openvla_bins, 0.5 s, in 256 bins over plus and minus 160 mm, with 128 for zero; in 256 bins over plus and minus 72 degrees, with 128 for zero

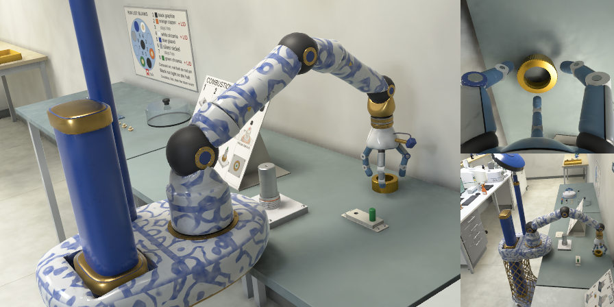R 433 62 1605, 14 93 35, -98 18 -11, 85, tips 0 -51 147, 43 25 146, -44 25 147. Base. Camera 715, -12 -93 -35

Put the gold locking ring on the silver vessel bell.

129 134 130 128 128 128 120 128 134 126 123 125 125 132 125 126 128 128 128
